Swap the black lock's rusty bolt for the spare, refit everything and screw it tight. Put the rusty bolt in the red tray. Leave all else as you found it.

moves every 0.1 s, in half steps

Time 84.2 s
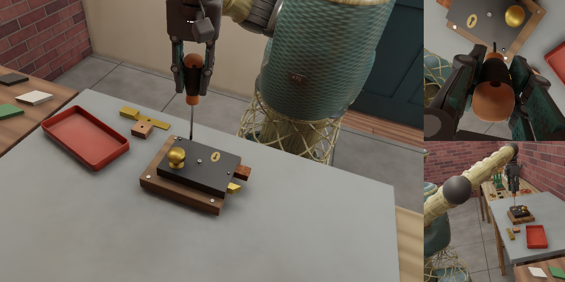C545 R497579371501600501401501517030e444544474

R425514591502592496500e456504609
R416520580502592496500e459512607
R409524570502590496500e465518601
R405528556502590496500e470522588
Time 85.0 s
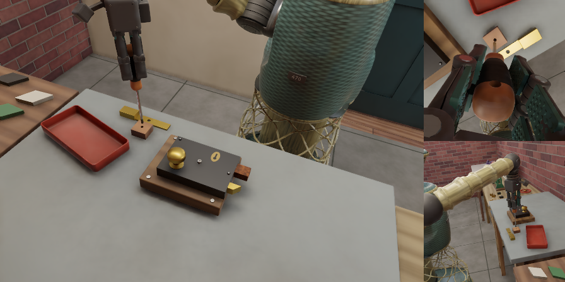C545 R466589392506600497470504595030e431550508

R497502499
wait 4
R502498499
hold
R502498499
hold
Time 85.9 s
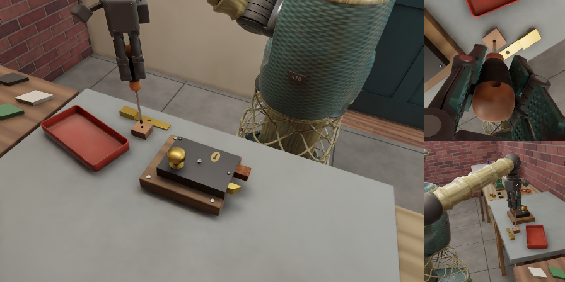C545 R466589392506600498472504596030e431550509

hold
R502500499
R502504499
R502508499
R502508499
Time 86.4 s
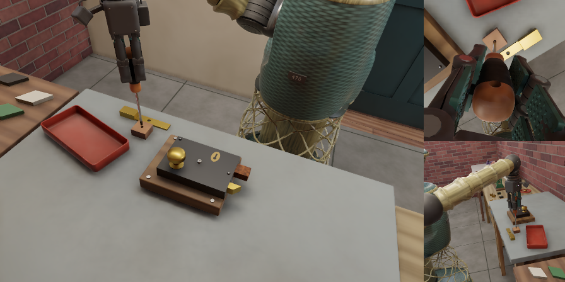C545 R466590391506600498472504596030e431550508

R502508499
R502508499
R503510501
R503510501
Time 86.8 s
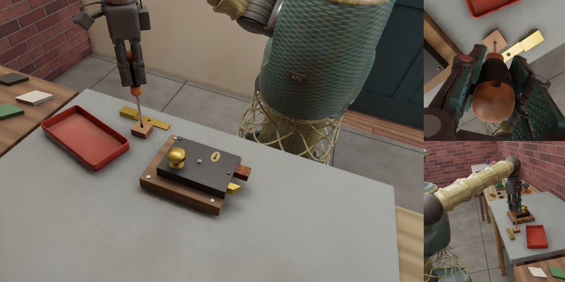C545 R466593391506600497472504596030e431551508

R503510501
R503510501
R502510499e496510500
R502510499e496510500
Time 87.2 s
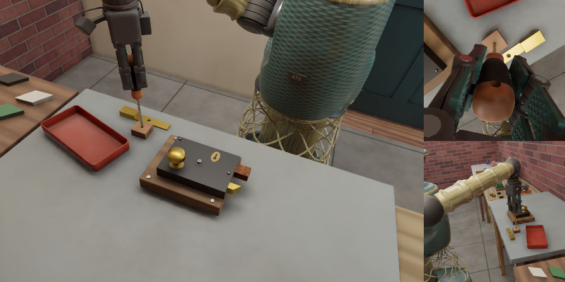C545 R466595391506600497472504596030e430552508

R502512499e497508499
R502510499
R503510498
R502498499
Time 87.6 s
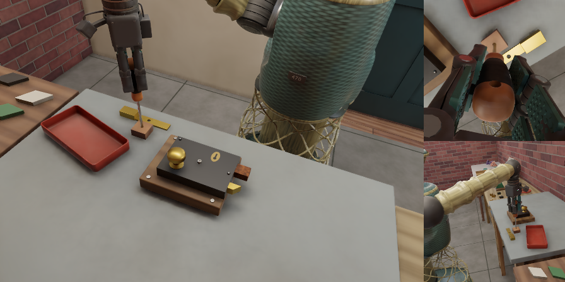C545 R466596391505600498472504596030e430553508

hold
hold
hold
hold
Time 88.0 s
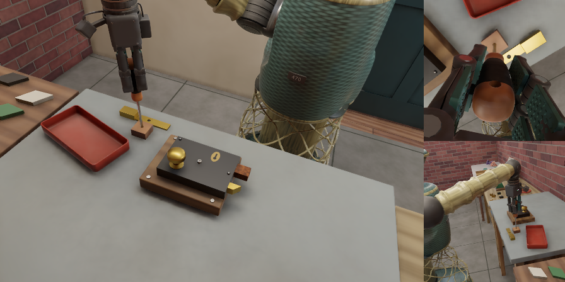C545 R466596391506600498472504596030e430553508

hold
R503500501500500500526
hold
hold
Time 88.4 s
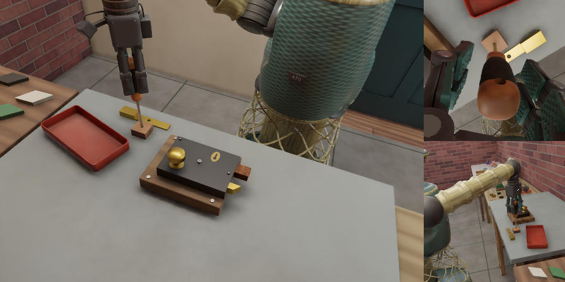C545 R466596391506600498472504596056e430552508

hold
hold
hold
R497464502
R494428502500504500503
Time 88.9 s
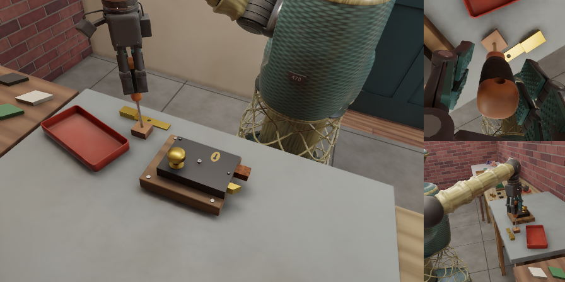C545 R466594392506600498472504596056e431552508

R502402496501518494500e517466494
R514400484501536487500e520464483
R530418462502562477500e523462473
R547444444501584471500e522466472
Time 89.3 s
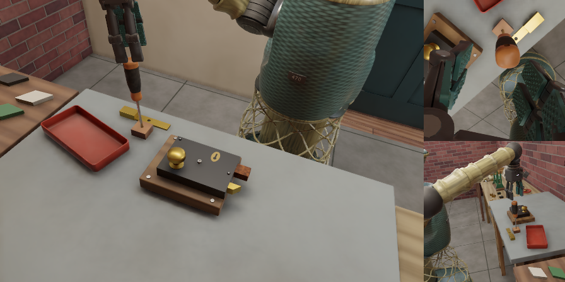C545 R468574388514599496499505600059e435544505

R562476430496596467500e516478480
R565504423490596469500e509486492
R563536424483594470500e502494503
R558564427480590472500e500496514
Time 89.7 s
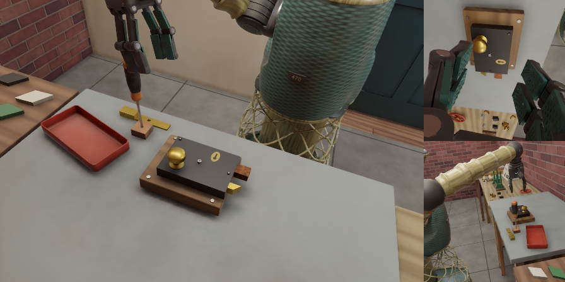C545 R481574372526593475564503577059e438540503

R551588439479582478500e500496514
R543602452478572483500e504490510
R531600463479560490500e509484504
R521586477484546494500
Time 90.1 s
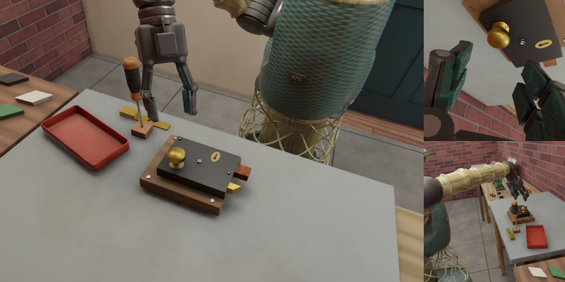C545 R490594361517585450595501532059e439537503

R512554490490526495500
R505522497494510499500
hold
hold
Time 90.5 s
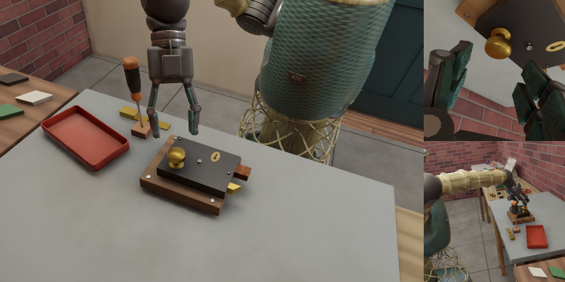C545 R491601360512582444598500520059e441535503

hold
R503500501
hold
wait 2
R504516488500498500489
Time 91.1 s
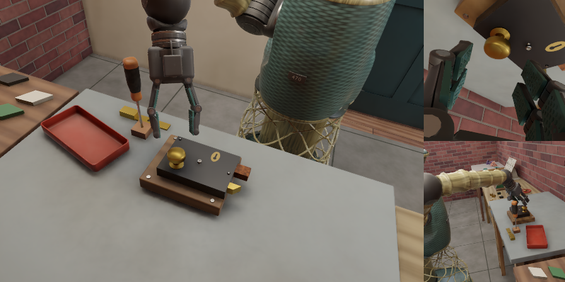C545 R491601360512582444598500521059e441535503

R507532477
R507546467
R509544466e502510458
R507532477e500512469
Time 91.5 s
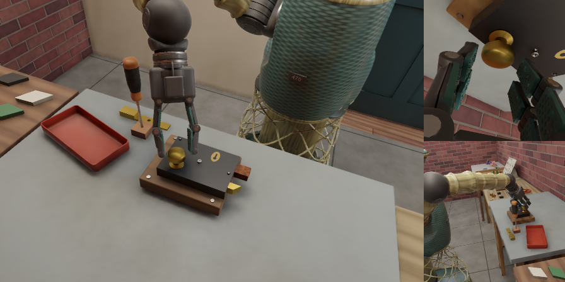C545 R493609354512582444598500521048e442536495

R503520486e499506484
R502508496e501500494
R502502499
hold
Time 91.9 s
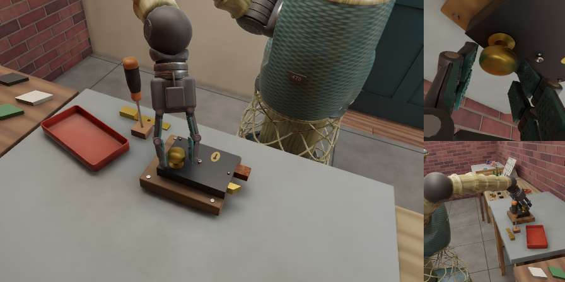C545 R493612352512582444598500521048e442537493

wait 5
R500498500
hold
R500500500
hold
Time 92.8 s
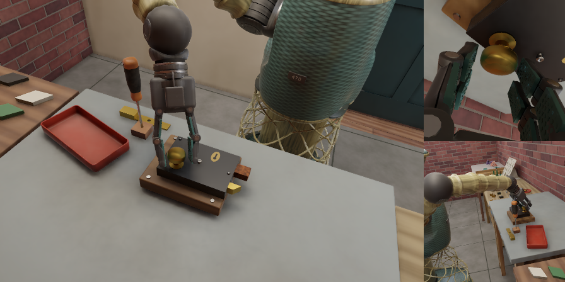C545 R493612352512582444598500521048e442537493

R500500500499500498460
R500500500499500498460
R500500500500500500460
R502500499500500500490
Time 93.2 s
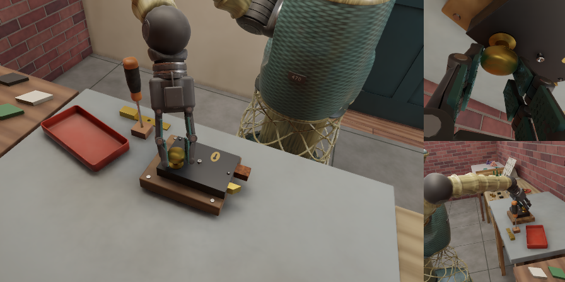C545 R493612352513582444598499521036e441537493

R502500499500500500490
R502500499500500500490
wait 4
R500490500
R500482500
R503482501
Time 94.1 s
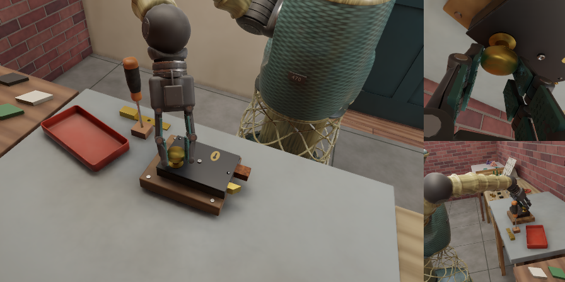C545 R493610352513582444598500521036e442536493

R503490501
R500496500500500500500
R500496500
R501494502
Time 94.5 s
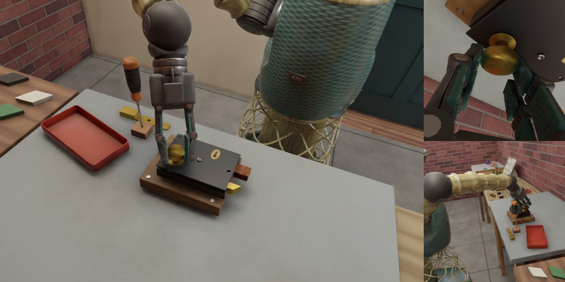C545 R493609352512582444598500521036e442536493

hold
hold
hold
R501486502
R500476500501498497500
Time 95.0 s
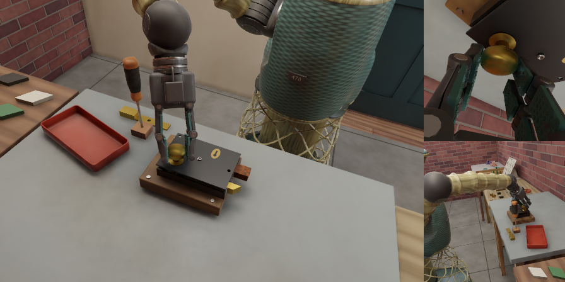C545 R493608352512582444598500521036e442536494

R490472492500488496500
R478478481498474494500
R458492467499462491500
R444502457498452489500e454606468
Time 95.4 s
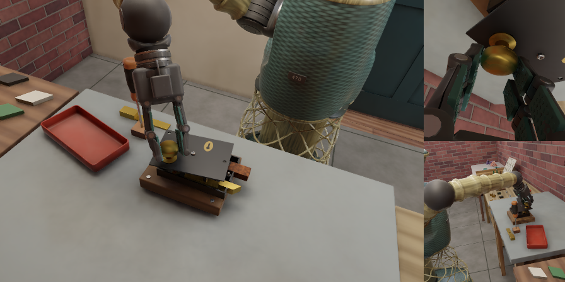C545 R488604348525581447592496538036e437545493

R437510453499448487500e460614452
R429518448499446487500
R427520445499446487500
R431526444502446489500
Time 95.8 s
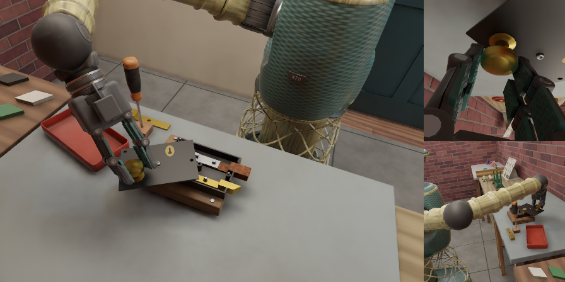C545 R473607337551577463569488571036e432567479

R435530446504448491500
R442540454504450491500
R451548460504452491500e553562379
R466548472504462495500e550552397
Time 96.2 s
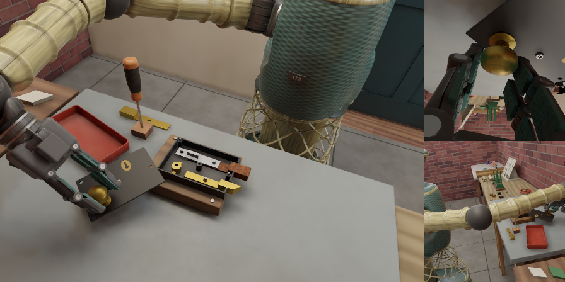C545 R460616328567573488536482591036e440580454

R486534485503480498500
R501514497
hold
hold
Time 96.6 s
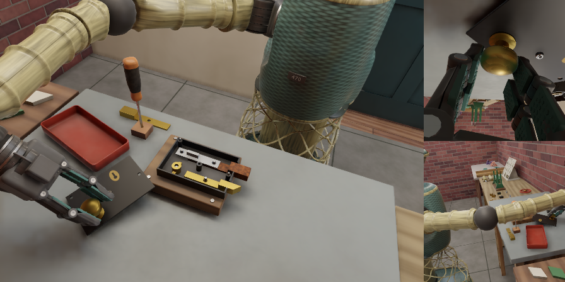C545 R458621326569572494528481594036e444584447

hold
hold
hold
hold
R500498500
